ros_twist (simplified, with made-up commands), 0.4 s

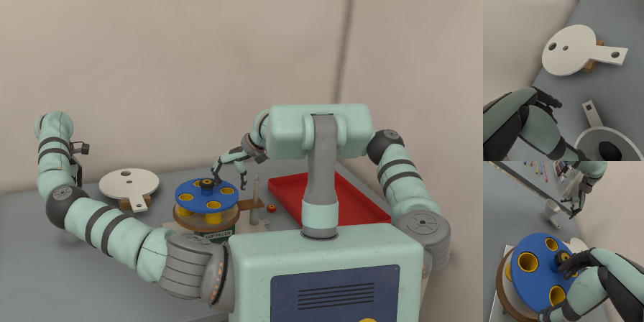R 511 88 171, 0 1 -100, 49 87 1, 55, tips 12 2 104, 21 71 106, 6 69 104. L 611 495 113, -36 2 -93, -91 18 36, 60, tips 13 10 103, 13 -88 104, 5 -37 63. Base. Camera -592 305 812, 87 -19 -45, -19 -98 5

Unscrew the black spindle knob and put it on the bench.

right_twist: {linear: {x: 0.049, y: 0.043, z: -0.001}, angular: {x: 0.00, y: 0.00, z: 0.00}}
right_gripper: {position: 0.063}
right_thumb: {thumb_x: 0.000, thumb_y: 0.000, thumb_z: 0.000}
right_index: {index_x: -0.001, index_y: 0.008, index_z: -0.002}
right_middle: {middle_x: 0.001, middle_y: 0.016, middle_z: 0.000}
left_twist: {linear: {x: 0.002, y: 0.001, z: -0.001}, angular: {x: 0.00, y: 0.00, z: 0.00}}
left_gripper: {position: 0.061}
left_thumb: {thumb_x: 0.000, thumb_y: 0.000, thumb_z: 0.000}
left_index: {index_x: 0.000, index_y: 0.000, index_z: 0.000}
left_middle: {middle_x: 0.000, middle_y: 0.000, middle_z: 0.000}
cmd_vel: {linear: {x: 0.000, y: 0.000}, angular: {z: 0.000}}
